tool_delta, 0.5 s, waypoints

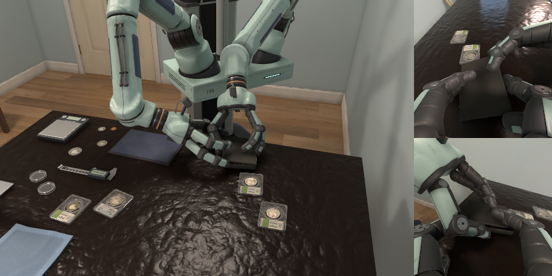R 39 545 800, 91 41 -3, 1 -10 -100, 90, tips 0 -59 177, 15 26 175, -15 80 176. L 77 556 792, -2 67 -75, -99 9 12, 68, tips 0 50 176, 15 -23 174, -15 -57 178. Camera 590, -1 55 83, 100 1 0

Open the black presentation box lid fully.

R497499500500500500492t500510500i500513503m500473503 L500500500500500500505t500503500i500498500m500497500
